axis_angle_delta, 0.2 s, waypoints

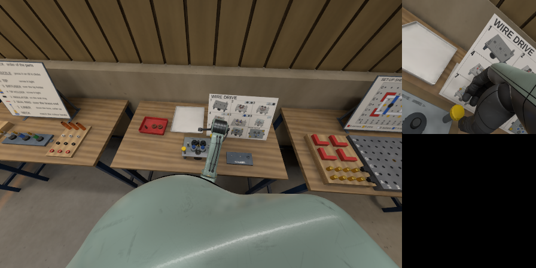R 508 -339 144, 0 0 -100, 80 -60 -1, 30, tips 16 28 149, 30 77 149, 8 78 149, -14 49 79. Base. Head -26 56. Camera 95 -34 889, 50 -25 -83, -44 -90 0

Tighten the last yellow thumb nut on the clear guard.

position: 0.8 1.4 0.1; rotation: -0.57 -0.75 -0.34 0.5; gripper: 2.9; thumb: 0.3 0.4 -0.1; index: 0.1 0.3 0.0; middle: 0.0 0.2 0.0; ring: 0.0 0.0 0.0
base: 0.0 0.0 0.0
head: 0.2 0.0
